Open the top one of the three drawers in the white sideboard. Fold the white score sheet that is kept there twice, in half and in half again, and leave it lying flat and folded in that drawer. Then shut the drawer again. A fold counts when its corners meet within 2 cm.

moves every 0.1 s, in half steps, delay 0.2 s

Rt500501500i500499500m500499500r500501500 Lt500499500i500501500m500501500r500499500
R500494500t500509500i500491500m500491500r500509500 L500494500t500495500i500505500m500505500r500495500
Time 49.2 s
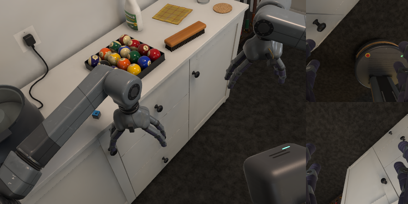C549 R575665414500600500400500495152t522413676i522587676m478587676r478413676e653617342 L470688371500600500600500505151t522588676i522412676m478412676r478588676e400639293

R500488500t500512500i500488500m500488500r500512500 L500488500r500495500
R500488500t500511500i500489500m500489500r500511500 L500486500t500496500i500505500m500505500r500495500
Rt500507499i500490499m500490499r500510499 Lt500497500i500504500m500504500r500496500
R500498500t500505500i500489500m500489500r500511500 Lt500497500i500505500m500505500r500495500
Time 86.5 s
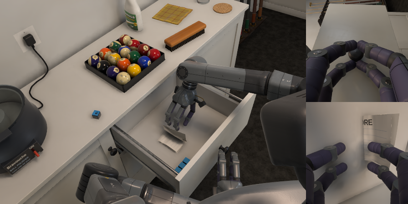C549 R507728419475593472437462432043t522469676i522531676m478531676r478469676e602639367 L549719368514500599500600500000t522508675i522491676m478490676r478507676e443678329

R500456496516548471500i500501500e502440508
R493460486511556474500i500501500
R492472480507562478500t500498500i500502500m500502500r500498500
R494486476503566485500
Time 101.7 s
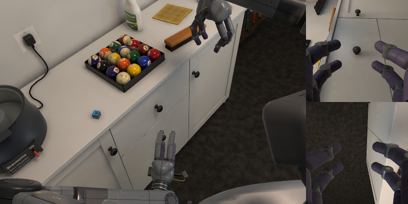C549 R541648449500600500426500567058t522461676i522539676m478539676r478461676e607596364 L495718388516500599500600500074t522547676i522454676m478453676r478547676e405646304

hold
hold
Lt500499500i500500499m500501500r500499500
hold
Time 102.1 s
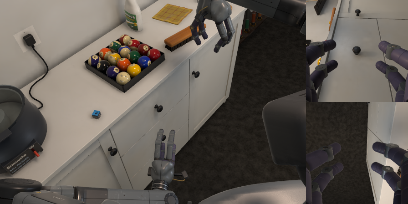C549 R541648449500600500426500567058t522461676i522539676m478539676r478461676e607595364 L495718389516500599500600500079t522549676i522451676m478451676r478549676e405646304

hold
hold
hold
hold
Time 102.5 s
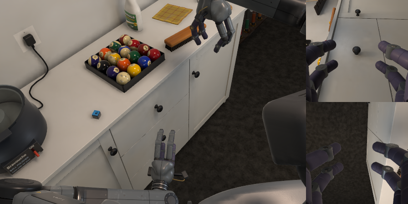C549 R541648449500600500426500567058t522461676i522539676m478539676r478461676e607595364 L495718389516500599500600500078t522548676i522451675m478451676r478549676e405646304

done
